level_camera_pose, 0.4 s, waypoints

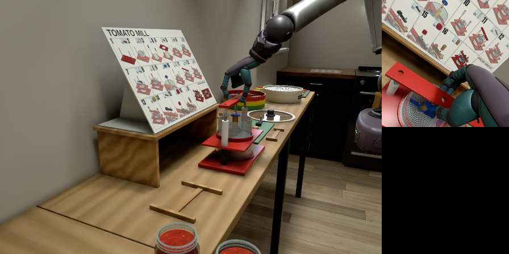R 144 189 950, 0 100 -1, -89 1 45, 25, tips 15 28 124, 24 68 125, 6 68 125, -10 42 56, -22 42 51. Base. Camera 395, 0 29 96, 100 0 0
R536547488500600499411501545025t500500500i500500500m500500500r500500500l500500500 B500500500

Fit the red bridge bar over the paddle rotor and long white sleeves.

R536550488500600499411501546010t501517495i499491498m500492497
